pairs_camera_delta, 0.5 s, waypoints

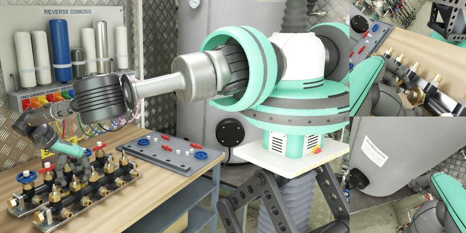R 448 -302 1240, -1 95 31, -13 -31 94, 96, tips 15 -12 123, 21 106 124, 4 106 125, -13 107 122, -28 104 102. L -299 188 973, -1 95 32, -88 15 -45, 30, tips 16 -16 124, 15 -77 125, 7 -44 74, -10 -40 66, -22 -39 59. Base. Camera 597, 1 -95 -32

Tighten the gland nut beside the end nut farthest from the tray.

R: position x=+0 y=+0 z=+0 | L: position x=+0 y=+13 z=+4 rotation rx=+0.4 ry=-0.3 rz=+0.3 grip=+1 thumb thumb_x=+0 thumb_y=+0 thumb_z=+0 index index_x=+1 index_y=+0 index_z=+0 middle middle_x=-1 middle_y=-1 middle_z=+0 ring ring_x=+0 ring_y=-1 ring_z=+0 little little_x=+0 little_y=+0 little_z=+0 | base forward=+0 left=+0 turn_left=+0.0
